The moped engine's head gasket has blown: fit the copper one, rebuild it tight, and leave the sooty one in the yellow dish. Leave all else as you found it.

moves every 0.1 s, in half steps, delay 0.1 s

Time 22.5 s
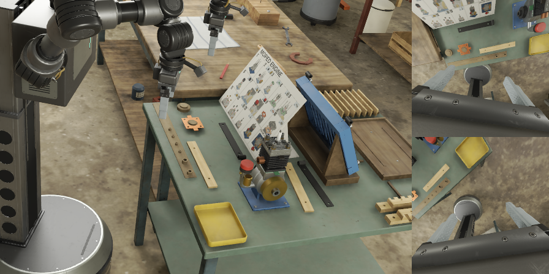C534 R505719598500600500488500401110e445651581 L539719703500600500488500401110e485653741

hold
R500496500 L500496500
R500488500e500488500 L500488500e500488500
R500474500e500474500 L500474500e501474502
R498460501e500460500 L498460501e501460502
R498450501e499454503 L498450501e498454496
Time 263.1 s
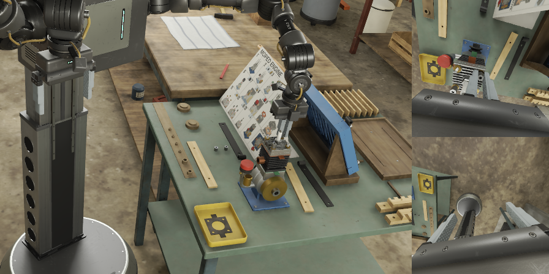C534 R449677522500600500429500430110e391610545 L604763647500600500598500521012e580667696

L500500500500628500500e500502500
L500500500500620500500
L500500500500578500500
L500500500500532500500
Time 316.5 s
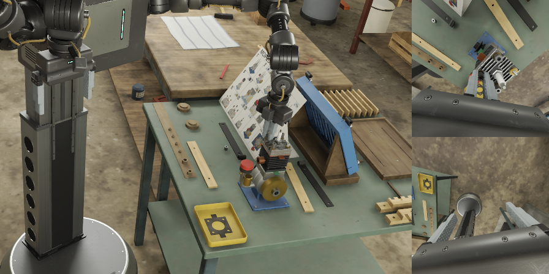C534 R449677522500600500429500430110e391610545 L592764642500600500571500429012e580665695

L500500500500502500508
hold
hold
hold
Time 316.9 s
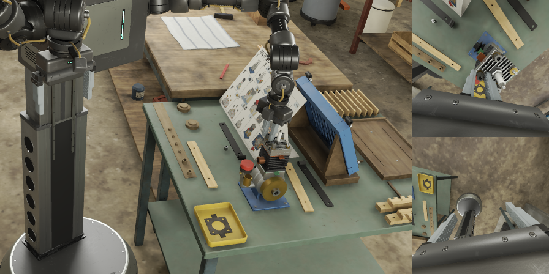C534 R449677522500600500429500430110e391610545 L592764642500600500570500429020e580665695

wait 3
L500486500
L499470503
L495452512500492500500
L488446524500478500500
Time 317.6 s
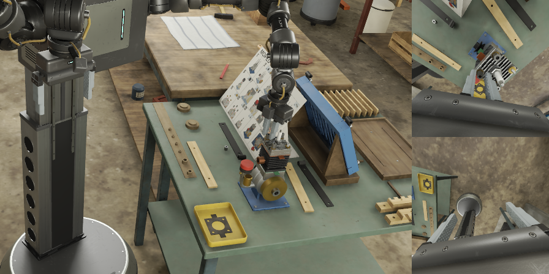C534 R449677522500600500429500430110e391610545 L592761642500600500570500428020e580664696

L480460548500456500500
L471484571500436500506
L463506591500418500500
L459520597500410500500
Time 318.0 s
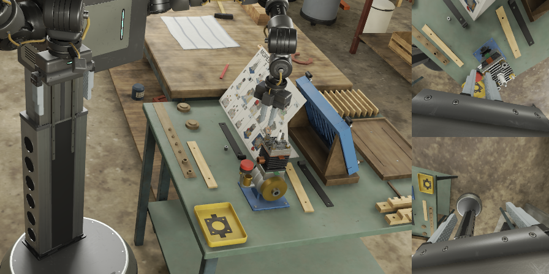C534 R448678521500600500429500430110e391610545 L588754651500600500587500450021e579661707

L461536596501406502500
L463548586501408502500e487534576
L469566572500408500500e488540560
L473582561500406500500e490544547
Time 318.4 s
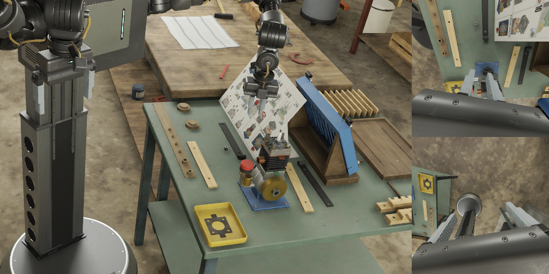C534 R449677522500600500429500430110e391610545 L580760670500600500599500510026e577668725

L476592555500406500500e491556540
Re497500499 L479596551500406500500e489560535
L479600551500406500500
L479598551500406500500
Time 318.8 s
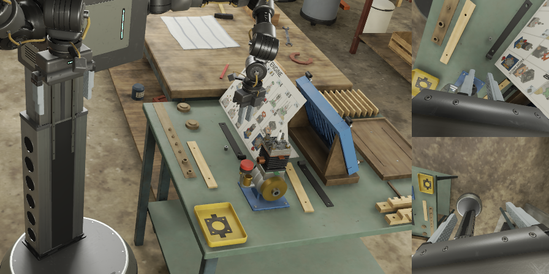C534 R449677522500600500429500430110e391610545 L575778681500600500573500569026e575678734

L477596552500406500500
L478594549500408500500
L480592548500412500500
L481584546499420498500
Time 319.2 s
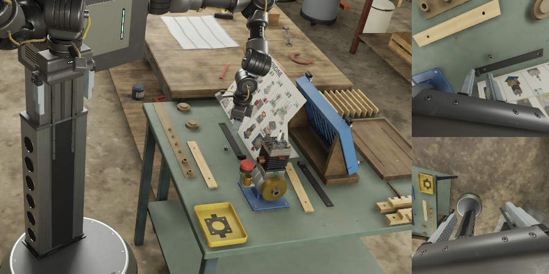C534 R449677522500600500429500430110e391610545 L571797691500600501516500599026e573688738

L486562534499438498500
L489540523499458498500
L496518509498480501500
hold
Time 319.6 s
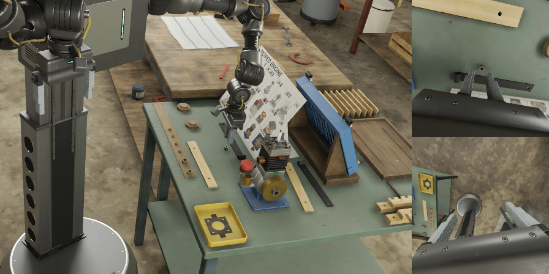C534 R449677522500600500429500430110e391610545 L568811699500600500470500595026e571695740

L499500498500500500500
hold
L500500500
L500506500
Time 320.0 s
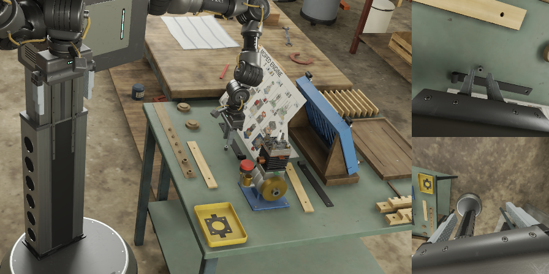C534 R449677522500600500429500430110e391610545 L568812699500600500469500595026e571695740

L500520500
L499534498
L500542500
L499540498
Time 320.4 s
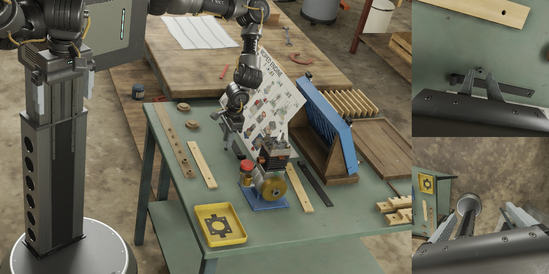C534 R449677522500600500429500430110e391610545 L568815699500600500469500595026e572697738

L498530501
L500516500
hold
L500500500
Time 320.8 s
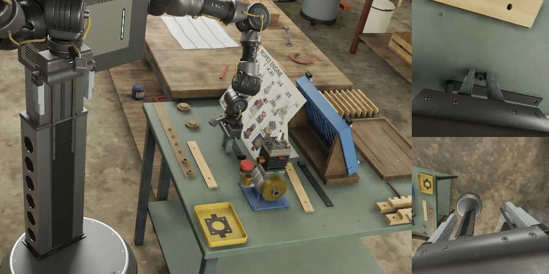C534 R449677522500600500429500430110e391610545 L568822699500600500469500595026e572701735

hold
L500500500500500500474
L500500500
hold
hold
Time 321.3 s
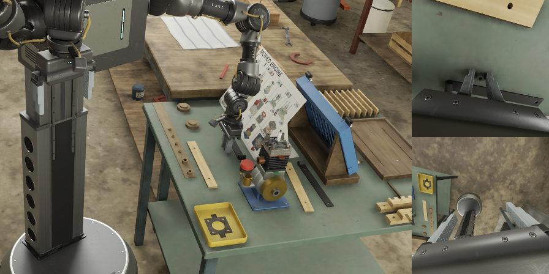C534 R449677522500600500429500430110e391610545 L568822699500600500469500595021e572701735

hold
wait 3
L503490496500494500500
L506476490500486500500
L515454477500468500500
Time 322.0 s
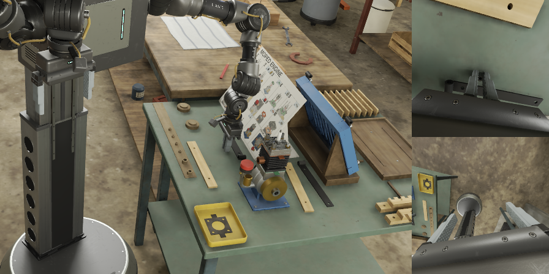C534 R449677522500600500429500430110e391610545 L568821699500600500468500595012e572701735

L523434461500452500500
L530418449500436500500
L535410444500428500500
L536406443501424502500
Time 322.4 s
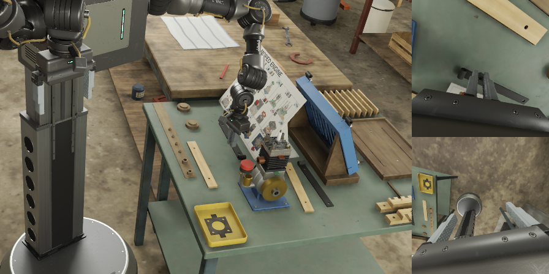C534 R449677522500600500429500430110e391610545 L573807690501600500436501576012e573694736

L537406441501422502500
L537406441501422502500e516462469
L535408442502422499500e517462462
L535406442502422499500e516462461
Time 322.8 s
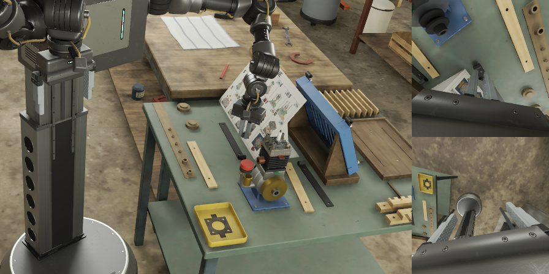C534 R449677522500600500429500430110e391610545 L579790680500600499408500539012e575689732

L535408442501422502500e516462456
L537406441501422502500e516446452
L537406441500422500500e512432449
L535406442500422500500e508420440
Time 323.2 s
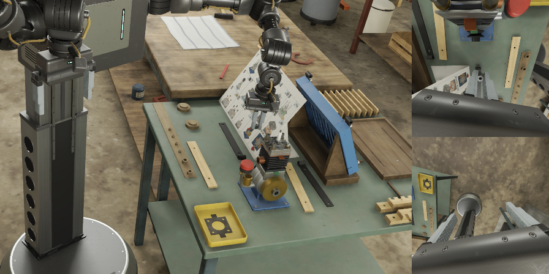C534 R449677522500600500429500430110e391610545 L587771668500600500401500486012e578680724

L535408442500422500500e504422442
L539416435500422500500e500424430
L543430431502422499500e499440422
L551448420502422499500e498460407
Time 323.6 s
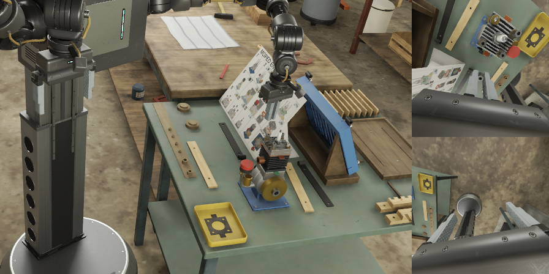C534 R449677522500600500429500430110e391610545 L594753656500600500422500437012e579665712

L555470414500424500500
L550500418500434500500
L542524432499446498500
L527550457499466498500
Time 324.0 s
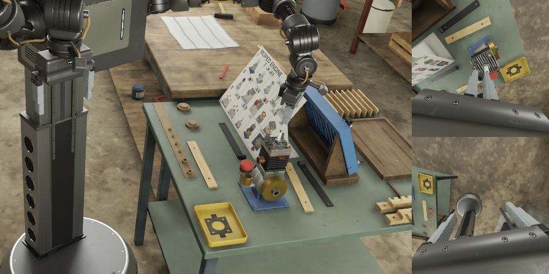C534 R449677522500600500429500430110e391610545 L604746640499600500463500407012e579660692

L514564479499484498500
L504556495
L501538502500498500500
L501518502
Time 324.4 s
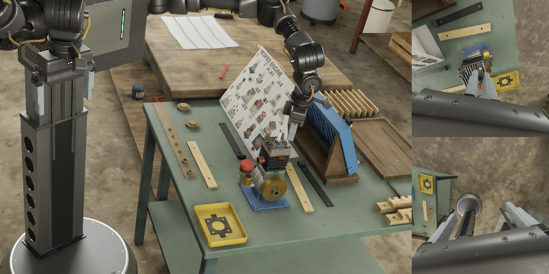C534 R449677522500600500429500430110e391610545 L608757634500600500479500402012e579668684

hold
hold
hold
hold
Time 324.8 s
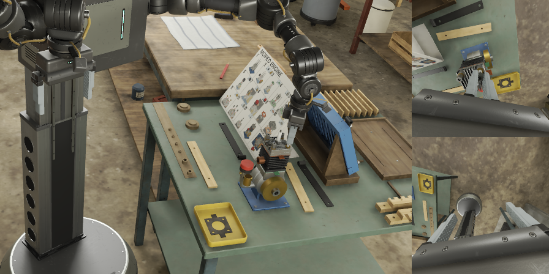C534 R449677522500600500429500430110e391610545 L608759634500600501479501402012e579670683

L498504501
L500508500
L500514500
L500516500
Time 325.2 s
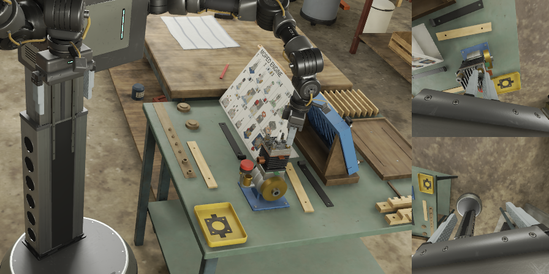C534 R449677522500600500429500430110e391610545 L608760634500600501479500402012e579670683

L500516500
L500510500
L498506501
L498502501
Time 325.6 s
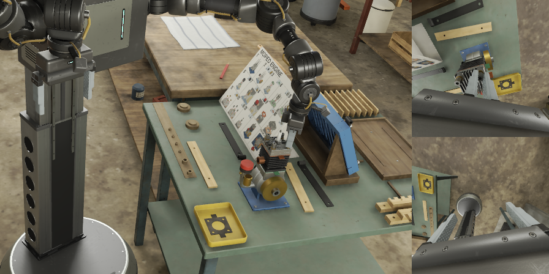C534 R449677522500600500429500430110e391610545 L608763634500600500479500402012e579672683

hold
hold
L498502501500548500500e499486503
L498502501500598500500
L498502501500624500500
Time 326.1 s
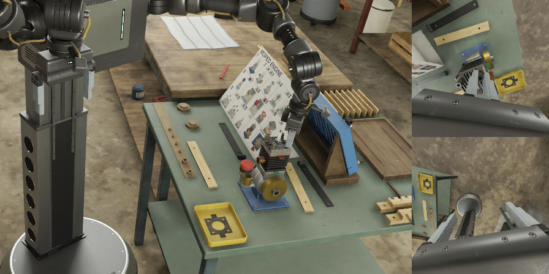C534 R449677522500600500429500430110e391610545 L608763634500600500461500408012e579671683

L498502501500628500500
L498502501500628500500e500494500
L498502501500628500500e501500502
L499502503500626500500e502506504
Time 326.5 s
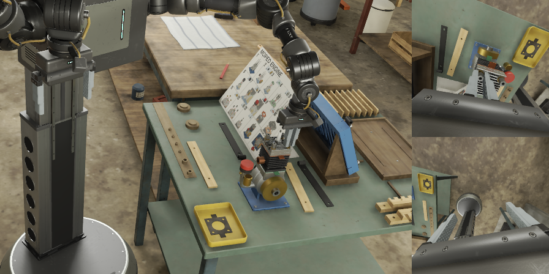C534 R449677522500600500429500430110e391610545 L608763634500600500404500471012e578668682

L499502503500626500500e501506502
L501502502500626500500
L501502502500626500500e500500500
L501502502500626500500e501502502
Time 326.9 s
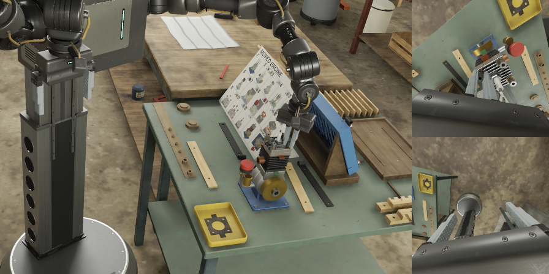C534 R448677522500600500429500430110e391610545 L608763634500600500423500564012e578668682

L501502502500626500500e501504502
L501502502500626500500e501506502
L501502502500626500500
L503502501500628500500e500500500
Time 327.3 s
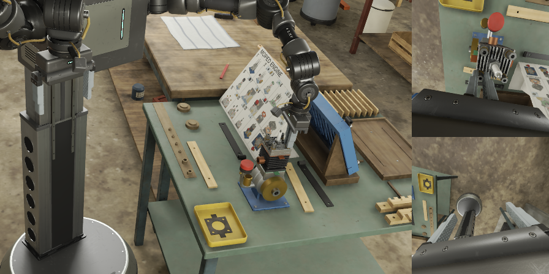C534 R448677522500600500429500430110e391610545 L608763634500600500488500599012e579669682

L502502499500628500500e500502500
L502502499500626500500
L502502499500626500500e500500500
L502502499500628500500e501504502
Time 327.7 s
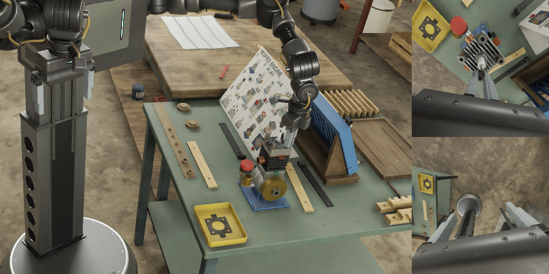C534 R448677522500600500429500430110e391610545 L608763634500600500568500573012e578668682

L502502499500628500500e502508504
L500502500500626500500
L500502500500626500500e500500500
L499502498500626500500
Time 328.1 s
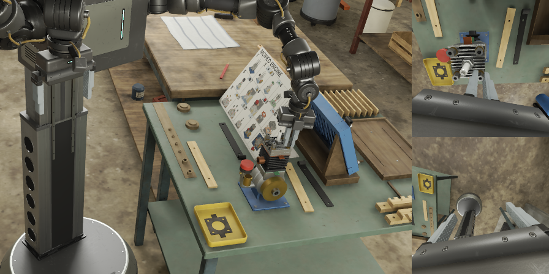C534 R449677522500600500429500430110e391610545 L608763634500600500600500494012e579668683

L499502498500618500510
L499502498500580500509
hold
L500500500
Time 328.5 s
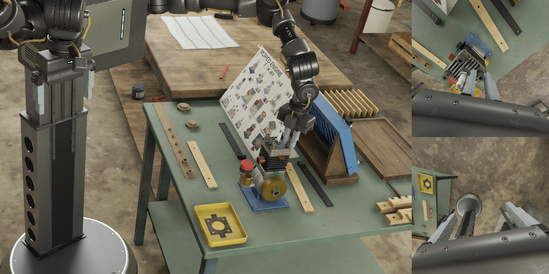C534 R449677522500600500429500430110e391610545 L608763634500600500575500433021e578667682

L500498500500492500500
L501498502500452500500
L500500500500406500500
L500500500500378500500
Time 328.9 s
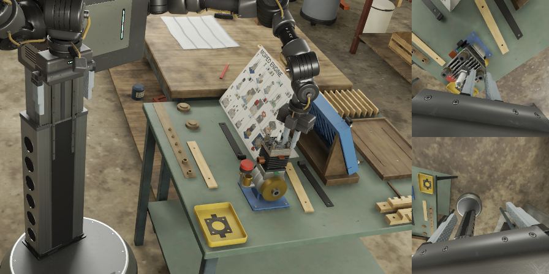C534 R449677522500600500429500430110e391610545 L608763634500600500586500449021e578667682

L500500500500374500500
L501500502500374500500
L500500500500372500500
L498500501500372500500e502512504
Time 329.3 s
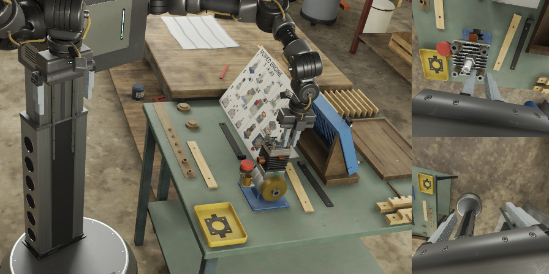C534 R449677522500600500429500430110e391610545 L608763634500600500595500532021e579672684

Re500496504 L500498500500372500500
L500498500500374500500e500496500
L498502501501374502500e499494498
L499496498500376500500
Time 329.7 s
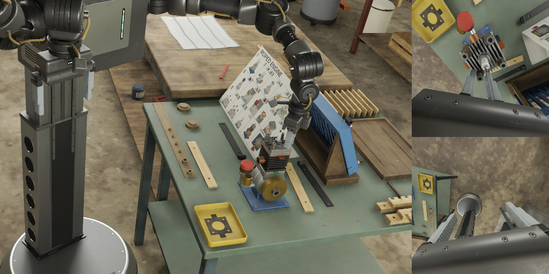C534 R449677522500600500429500430110e390610545 L608763634500600500535500594021e579675684

L498502501500374500500e500500500
Re499496498 L500498500500374500500
L501500502500374500500e499494498
L499502503501374502500
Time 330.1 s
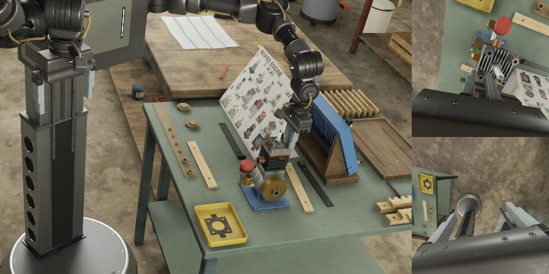C534 R449678522500600500429500430110e390609545 L608763634500600500451500587021e579673684

L501494497500374500500e497494495
L498502501501374502500e499496498
L499500498500374500500
L500498500500374500500e499498498
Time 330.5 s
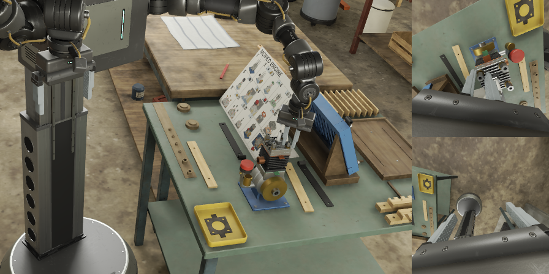C534 R449678522500600500429500430110e391610546 L608763634500600500402500519021e579673684

L500498500500372500500e500498500
L500500500500372500500e500494500
L498502501500372500500e500500500
L500498500500374500500
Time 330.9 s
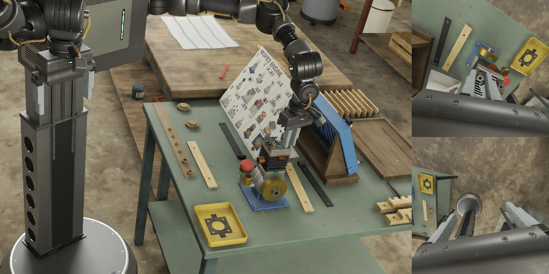C534 R449677522500600500429500430110e391610546 L608763634500600500423500436021e579673684

L500498500500382500479e501510502
L501500502500422500500
L500500500
L500500500500494500500
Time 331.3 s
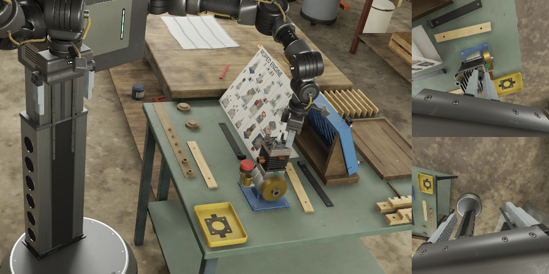C534 R449677522500600500429500430110e391609545 L608763634500600500479500402012e579675684

L500500500500508500500
L500500500500548500500
L500500500500594500500
L500500500500620500500e497474495
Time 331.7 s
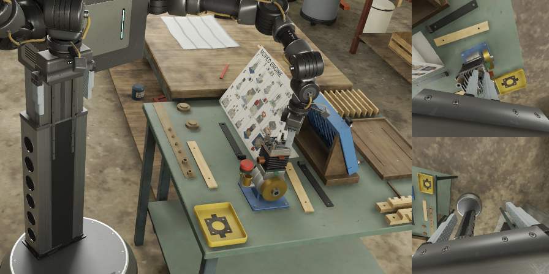C534 R449677522500600500429500430110e391609545 L608763634500600500460500408012e579674684

L500500500500626500500
L500500500500628500500
L500500500500626500500
L500500500500626500500
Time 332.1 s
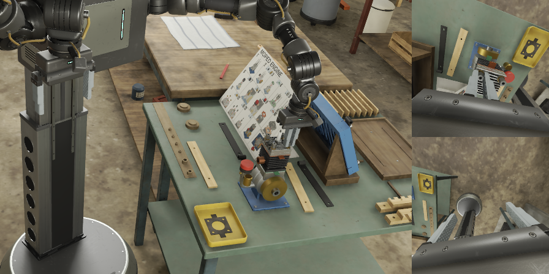C534 R449677522500600500429500430110e391610546 L608763634500600500402500482012e579669683

L500500500500626500500e500498500
L500500500500626500500
L500500500500626500500e501504502
L500500500500626500500e500502500
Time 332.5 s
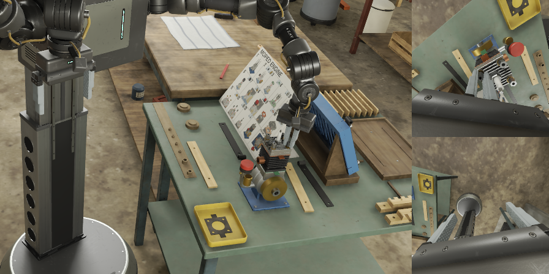C534 R449677522500600500429500430110e391609545 L608763634500600500417500555012e578668682

L500500500500626500500
L500500500500626500500e500500500
L500500500500626500500e501504502
L500500500500626500500
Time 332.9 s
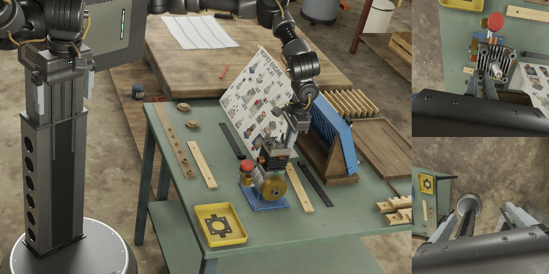C534 R449677522500600500429500430110e391610546 L608763634500600500488500599012e578668682

L500500500500628500500e500500500
L500500500500626500500e501504502
L500500500500626500500
L500500500500626500500e500500500
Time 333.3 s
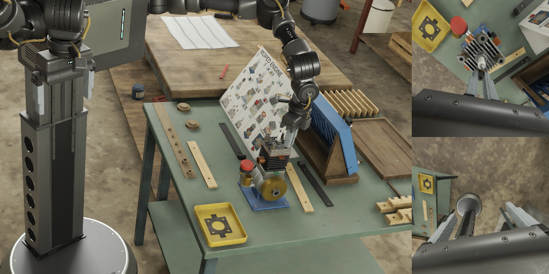C534 R449677522500600500429500430110e391609545 L608763634500600500569500573012e579669682

L500500500500626500500
L500500500500628500500e501504502
L500500500500628500500e501504502
L500500500500626500500
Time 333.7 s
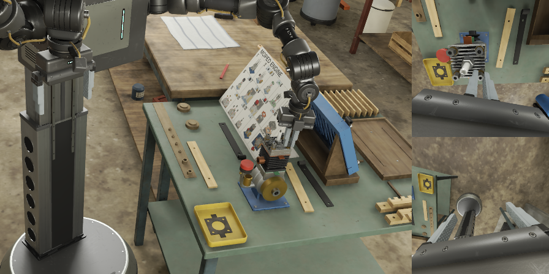C534 R449677522500600500429500430110e391610545 L608763634500600500600500494012e578668682

L500500500500620500500e500500500
L500500500500580500500
hold
hold
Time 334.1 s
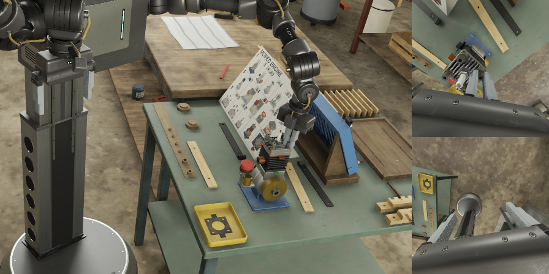C534 R449677522500600500429500430110e391610546 L608763634500600500574500433012e578668682

hold
L500500500500500500510
L500500500500500500509
hold
hold
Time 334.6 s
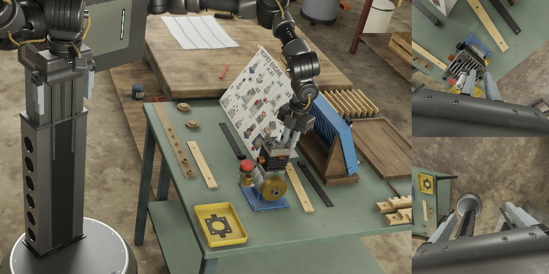C534 R449677522500600500429500430110e391610546 L608763634500600500574500433021e578668682

L498500501500474500500
L498500501500428500500
L500500500500390500500
L500500500500376500500
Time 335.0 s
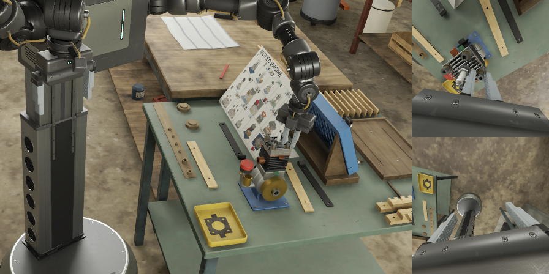C534 R449677522500600500429500430110e391610546 L608763634500600500591500459021e579670683

L500500500500374500500
L500500500500374500500e502510504
L500500500500374500500e501500502
L500498500500372500500
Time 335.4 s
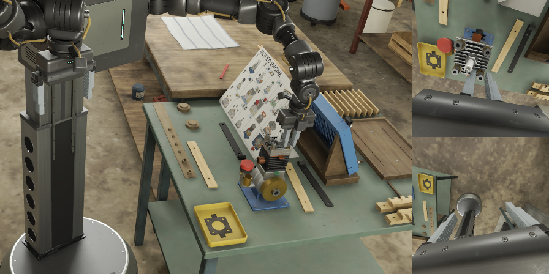C534 R449677522500600500429500430110e391610546 L608763634500600500590500543021e579674684

L500498500500372500500e501502502
L500500500500374500500e501500502
L500500500500374500500e500494500
L498500501500374500500
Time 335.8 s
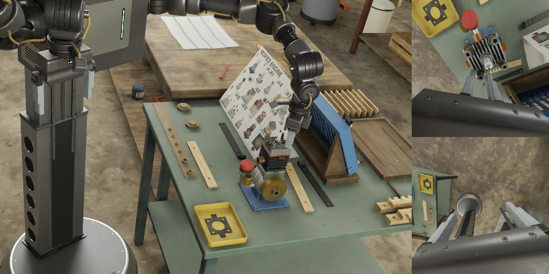C534 R449677522500600500429500430110e391609545 L608763634500600500525500597021e579674684

L500498500500374500500e501498502
L500502500500374500500e499498498
L499498498500374500500e498496496
L498500501500374500500e500498500
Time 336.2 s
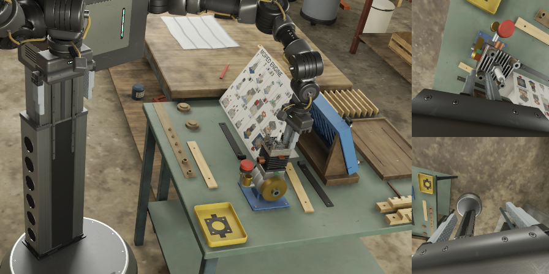C534 R449677522500600500429500430110e390609545 L608763634500600500442500581021e579673684

Re501498502 L500498500500374500500
L501500502500374500500e500496500
L499504503501374502500
L501496497500374500500e499490498
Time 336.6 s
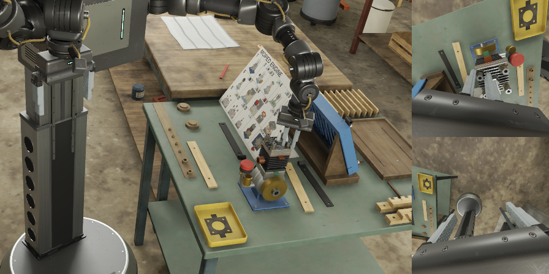C534 R449677522500600500429500430110e390609545 L608763634500600500400500508021e579674684

L498502501501374502500e500496500
L500498500500374500500
L500496500500374500500e501496502
L499502503500374500500
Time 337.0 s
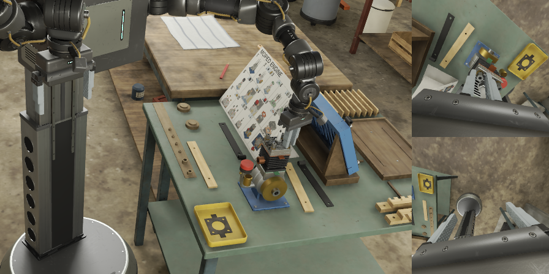C534 R449677522500600500429500430110e391610546 L608763634500600500430500428021e579674684

L500500500500400500479
L500502500500444500500
hold
hold
